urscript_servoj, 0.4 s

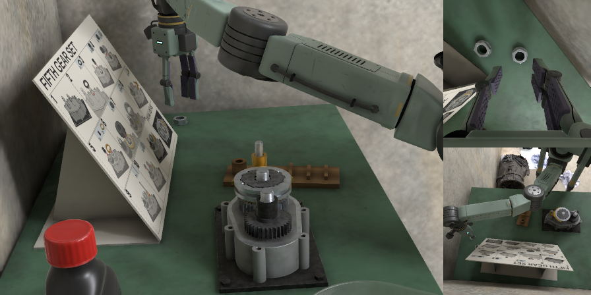R joints -5 109 94 53 72 98 -28, 830 -247 72, -1 0 -100, -35 -94 0, 47. Torso joints 567. Base. Camera 196 985 527, 37 -84 -39, -92 -38 -5
servoj([-0.0869, 1.8953, 1.6463, 0.9193, 1.2631, 1.7148, -0.4805])
rq_move(154)
set_torso([0.567])
set_base([0.000, 0.000, 0.0000])

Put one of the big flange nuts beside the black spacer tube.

servoj([-0.0560, 1.8652, 1.6675, 0.8934, 1.2857, 1.6807, -0.4988])
